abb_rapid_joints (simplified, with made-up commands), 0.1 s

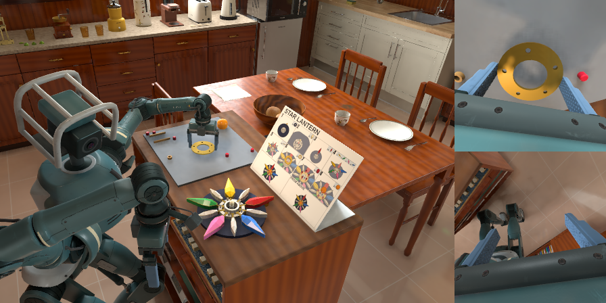R joints 2 134 25 97 -42 105 -157, 330 -349 280, 0 0 -100, 0 -100 0, 110. L joints 96 86 -80 105 -85 105 -77, 368 457 57, 0 0 -100, 99 -12 0, 103. Torso joints 252. Base. Camera 470 -877 911, 0 83 -55, 100 1 2
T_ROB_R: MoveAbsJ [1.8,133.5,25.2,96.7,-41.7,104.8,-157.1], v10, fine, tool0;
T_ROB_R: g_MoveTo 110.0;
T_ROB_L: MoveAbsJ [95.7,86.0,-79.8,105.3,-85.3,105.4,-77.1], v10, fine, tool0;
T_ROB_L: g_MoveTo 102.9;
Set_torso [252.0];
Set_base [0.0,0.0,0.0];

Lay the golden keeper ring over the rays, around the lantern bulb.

T_ROB_L: MoveAbsJ [97.3,82.5,-77.6,105.0,-83.8,108.8,-73.0], v200, fine, tool0;
T_ROB_L: g_MoveTo 93.4;
